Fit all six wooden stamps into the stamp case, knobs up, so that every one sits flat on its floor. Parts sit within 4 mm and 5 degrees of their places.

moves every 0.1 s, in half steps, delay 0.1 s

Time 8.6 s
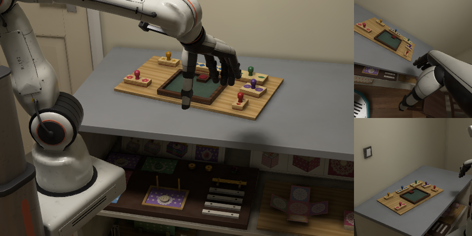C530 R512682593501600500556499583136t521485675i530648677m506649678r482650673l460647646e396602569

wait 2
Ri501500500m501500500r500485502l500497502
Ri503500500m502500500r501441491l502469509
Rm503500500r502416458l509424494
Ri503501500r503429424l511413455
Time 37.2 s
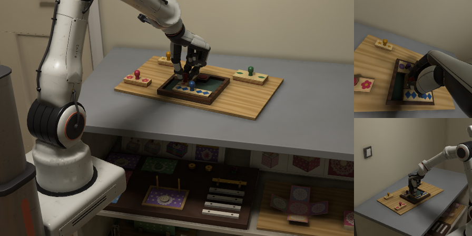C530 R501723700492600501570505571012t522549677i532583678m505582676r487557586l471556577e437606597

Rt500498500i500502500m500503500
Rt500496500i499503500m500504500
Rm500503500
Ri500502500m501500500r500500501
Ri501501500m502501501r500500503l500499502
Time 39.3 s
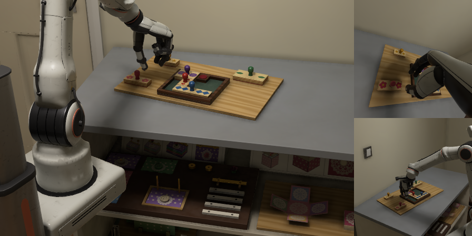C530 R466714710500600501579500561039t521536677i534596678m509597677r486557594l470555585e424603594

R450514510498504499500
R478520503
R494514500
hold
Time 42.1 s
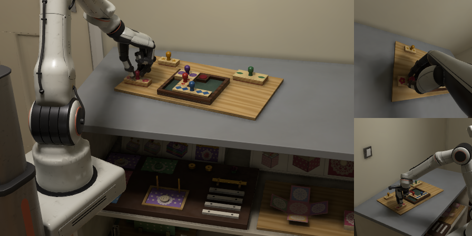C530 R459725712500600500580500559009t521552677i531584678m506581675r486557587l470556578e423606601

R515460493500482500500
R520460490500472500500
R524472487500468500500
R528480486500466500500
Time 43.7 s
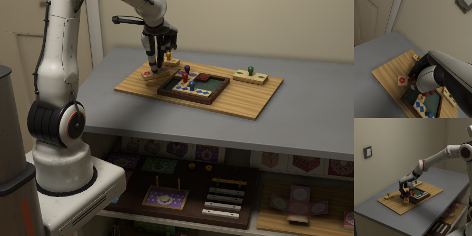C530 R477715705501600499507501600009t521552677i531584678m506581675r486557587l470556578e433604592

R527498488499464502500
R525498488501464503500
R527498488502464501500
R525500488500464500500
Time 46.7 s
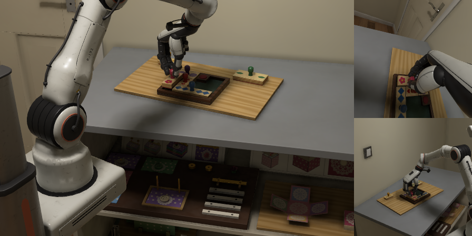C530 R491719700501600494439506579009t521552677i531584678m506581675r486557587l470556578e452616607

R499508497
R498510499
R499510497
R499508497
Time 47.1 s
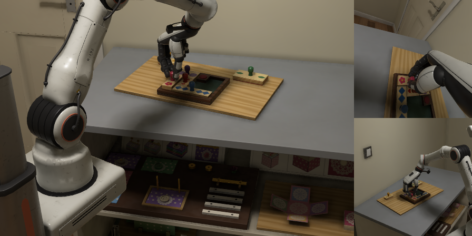C530 R491722700501600494439506579009t521552677i531584678m506581675r486557587l470556578e452616608

R501502498
hold
hold
Rt501511497i499492497m500496498
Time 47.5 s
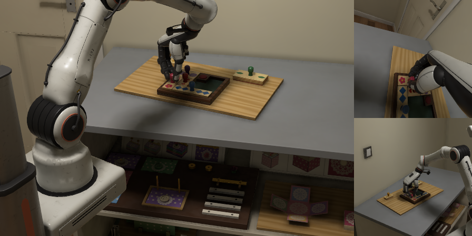C530 R491723700501600494439506579009t521552677i531584677m506581675r486557587l470556578e452616608

Rt500504499i500497499m500498499
Rt500499500i500501500m500501500
Rt500499500i500501500
Rt500498500i499502500m500502500
Rt500498500i499502500m500503500
Rt500496500i500503500m500504500
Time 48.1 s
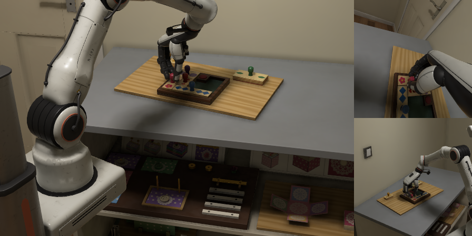C530 R491723700501600494439506579014t521550677i531587678m506583675r486557587l470556578e452616608

Rt500497500i500503500
Rt500497500r500500501l500500501
Rt500497500i501500500m501501502r500500503l500499502
Ri502499500m502501502
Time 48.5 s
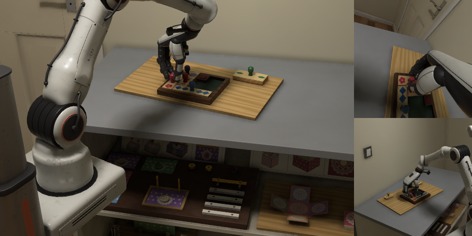C530 R491723700501600494439506579021t521546677i531589678m506586676r486557589l470556579e452616608

Rm502502502r500500503l500500502
Rr500500503l500500503
Rm501501501
Ri501500500r499500502l500500503
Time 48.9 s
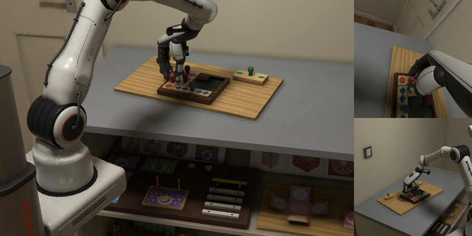C530 R491723700501600494439506579023t521544677i533588678m508588678r486557593l470555583e452616608

R498496499t501498499i501502500m501502500
R500474500t501492500i500508500m500508500
R500450506i500508500m500508500
R496458543503500499500t500494500l501500500
R490482583504502499500
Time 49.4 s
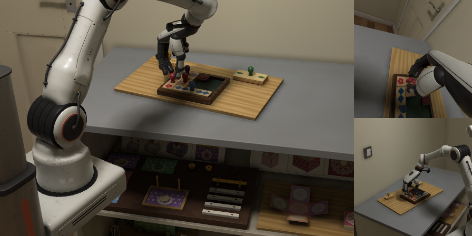C530 R491716701501600494440505580037t522537677i534596678m509596678r486557593l469556584e451616608

R489500606m500501500
R490500609504500501500
R488500608506500502500
R489500606506502500500
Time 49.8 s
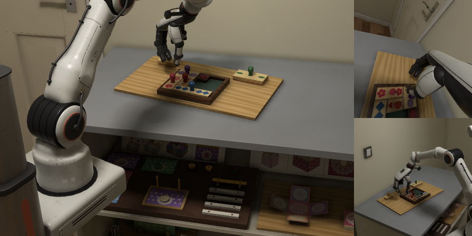C530 R489715724500600496440504580039t521536676i534597678m509597678r486557593l470556584e455629623

R490500602506502500500
R491500594506502500500
R492506571506502500500
R496510547
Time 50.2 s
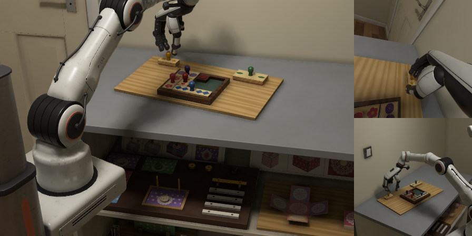C530 R487715745500600497441502581039t521536676i534597678m509597678r486557593l470556584e458646635

R498508525506500500500
hold
hold
hold
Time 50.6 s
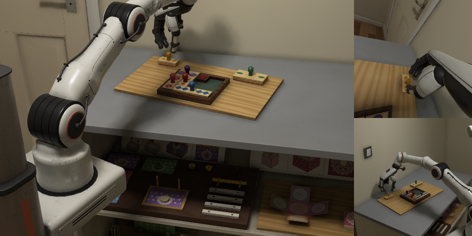C530 R487717750500600499441500581039t521536676i534597678m509597678r486557593l470556584e458649637

hold
hold
R503514499t500502500i500499500m500498500
R504528499t500507500i500493500m500492500
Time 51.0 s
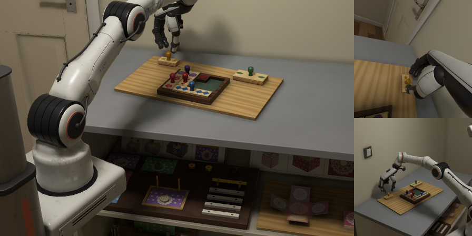C530 R487718750500600500441500581039t521537676i534597678m509597678r486557593l470556584e458650637

R504534499t500511500i500489500m500488500
R501528498t500511500i500489500m500490500
R501516498t500504499i500498500m500498499
Rt500499500i500499500m500498500
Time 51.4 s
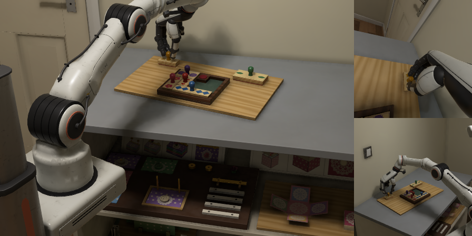C530 R487725750499600500441500581016t522548676i534586678m509585678r486557593l470556584e459651638

R501498496t500499500i500499500m500499500
Rt501508498i499494498m500494498r500501498l500500498
Rt502518495i498490497m500491496r500500496l501500496
Rt502522493i498489497m499490496r500500496
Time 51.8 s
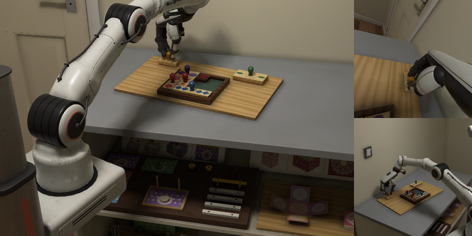C530 R488725750500600500441500581011t522551675i533583677m509582676r486557592l470556582e459651638

Rt498505501i497493498m498491496r500500497l501501497
Rt500513497i497490496m498491495
Rt500515496m499493496
Rt501519494m500495497
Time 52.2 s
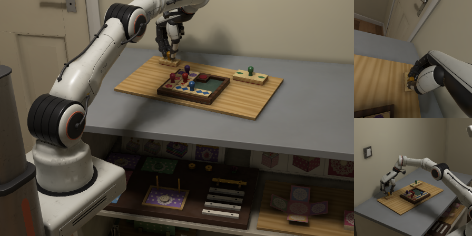C530 R488725750500600500441500581008t521551677i531583677m507578675r486557589l470557580e459651638

Rm501496498
hold
Rt500517495
hold
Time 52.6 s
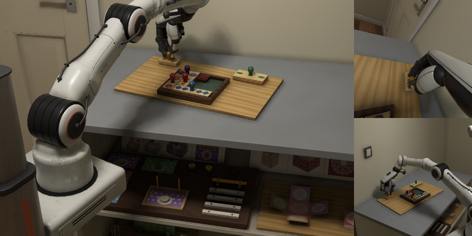C530 R488725750500600500441500581008t521552677i532583677m507580675r486557589l470557580e459651638

hold
hold
R500474494500508500500
R504450489500518500500
R507438479501526498500
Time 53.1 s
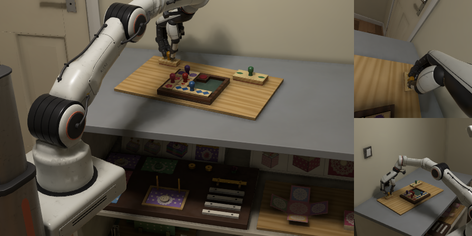C530 R488722749500600500444500583008t521552677i532583677m507580675r486557589l470557580e458646635

R512446470500534500500
R516456461500536500500
R521462452500538500500
R522472448500538500500
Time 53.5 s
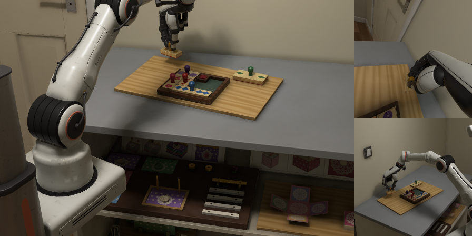C530 R491710741499600500471500596008t521552677i532583677m507580675r486557589l470557580e453629624

R523478446500536500500
R524484443500536500500
R524488443500536500500
R523492445498536499500
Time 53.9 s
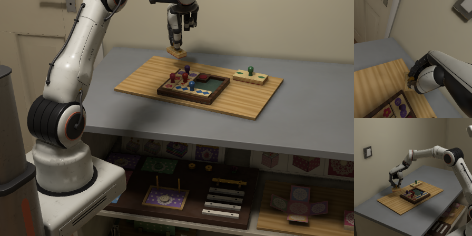C530 R496707731498600501495499600008t521552677i532583677m507580675r486557589l470557580e448617612

R525496445498536499500
R526496443498538499500
R524496443498538499500
R524496443496536499500
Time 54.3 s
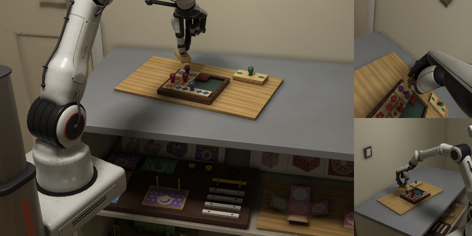C530 R501707719497600501524499597008t521552677i532583677m507580675r486557589l470557580e443610603

R526498443496536499500
R525498445498536499500
R526498443498538499500
R526498443496538499500
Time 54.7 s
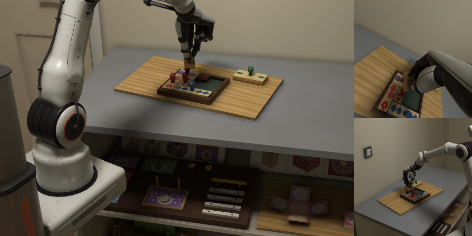C530 R506707707496600502550500587008t521552677i532583677m507580675r486557589l470557580e438606595

R525502447496536499500
R517518463496536499500
R509536480496534499500
R503544492496526499500
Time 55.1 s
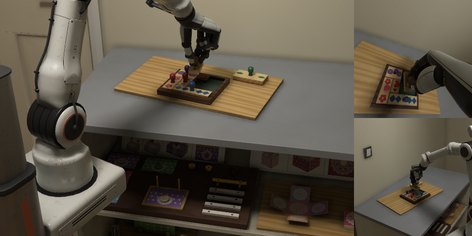C530 R510709698496600502572501569008t521552677i532583677m507580675r486557589l470557580e436605593

R501536498499518497500
R500522500499510497500
R498512499
hold
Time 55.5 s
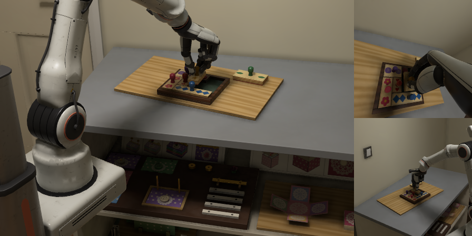C530 R511717697497600502580501560008t521552677i532583677m507580675r486557589l470557580e437606595

hold
hold
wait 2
R501500496499502502500
R503502497498506506500
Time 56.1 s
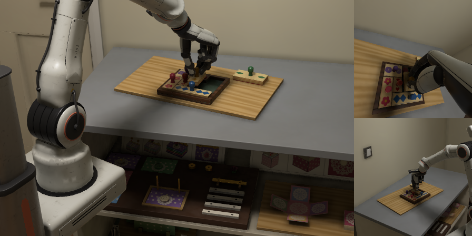C530 R511717697497600501580502560008t521552677i532583677m507580675r486557589l470557580e437606596

R503506499500506506500
R500508500
R499510497
R499510497
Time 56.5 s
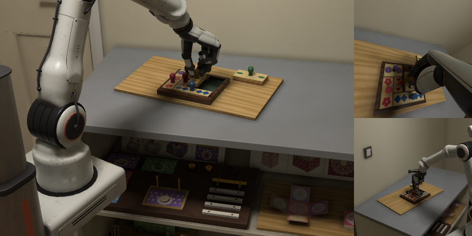C530 R511719697494600501582504558008t521552677i532583677m507580675r486557589l470557580e438607597

R499508497
R499508497
R498508499
R498510499
